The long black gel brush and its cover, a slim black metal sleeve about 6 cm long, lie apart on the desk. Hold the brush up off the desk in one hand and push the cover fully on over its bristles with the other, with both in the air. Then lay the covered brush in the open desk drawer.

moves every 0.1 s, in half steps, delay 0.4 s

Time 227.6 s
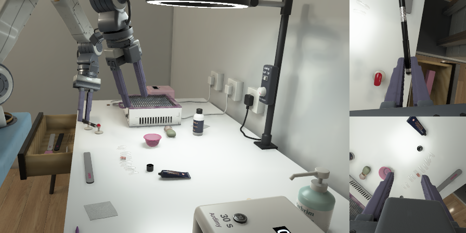C518 R479549436523596518439528426050e430463364 L428581482500591458416477451011e408469464

L412550611520524487500
L419558614520522487500
L432570614518520489500
L444582608517518490500
L460592590513514492500
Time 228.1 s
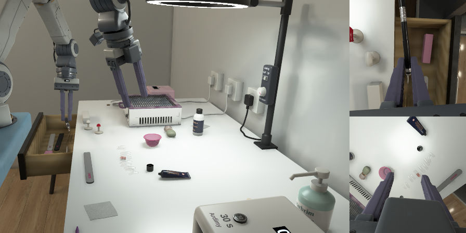C518 R479549436523596518439528426050e430463364 L407588501505595470407493463011e397472472

L474598568511510496500
L486594542
L493586522
L498570509
L499558502500500500500
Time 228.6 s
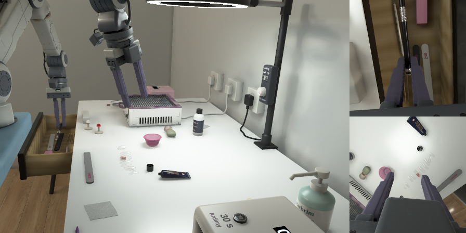C518 R479549436523596518439529426050e430463364 L395602522508597479403503475011e390483486

L500544500
L501534498
L500522500
L501512498500500500510
L500504500500500500506
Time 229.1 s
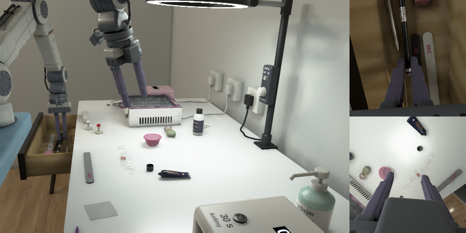C518 R479549436523596518439528426050e430463364 L394617526509598481403504477011e389495494

hold
hold
hold
hold
hold
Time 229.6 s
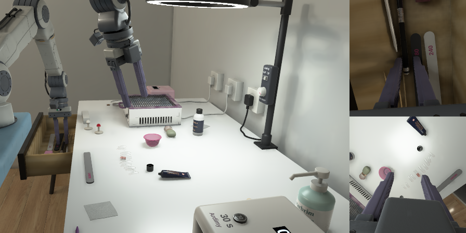C518 R479549436523596518439528426050e430463364 L394621526509598481403504477017e389498496

L500480500
L498458499
L496426499
L491402498500500500515
L487384498
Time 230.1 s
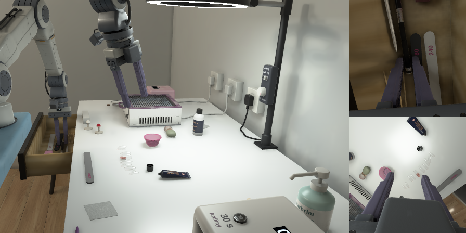C518 R479549436523596518439528426050e430463364 L394621526509598481403504477017e389498496

L482374494500500500526
L478374493
L475382494
L478402493
L482426494
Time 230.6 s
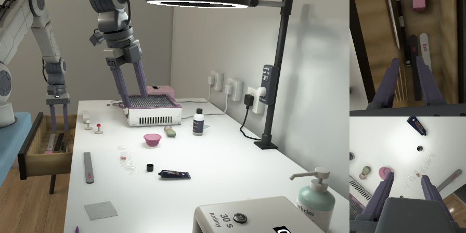C518 R479549436523596518439528426050e430463364 L393605525509598481403504477046e388489490

L488454496
L491476498500500500503
hold
hold
hold
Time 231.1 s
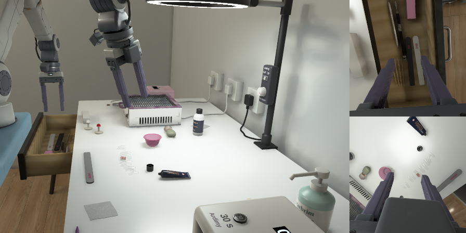C518 R479549436523596518439528426050e430463364 L389586524509598481403504477048e386478480

hold
hold
hold
hold
hold
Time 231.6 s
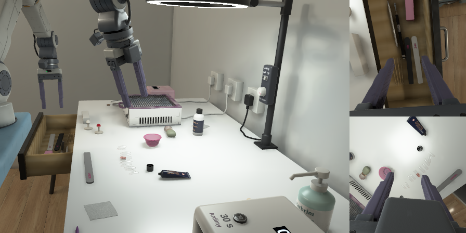C518 R479549436523596518439528426050e430463364 L388584524509598481403504477051e386476478

hold
hold
hold
hold
hold
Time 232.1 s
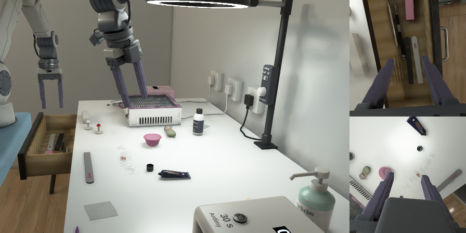C518 R479549436523596518439528426050e430463364 L388584524509598481403504477051e386476478

done
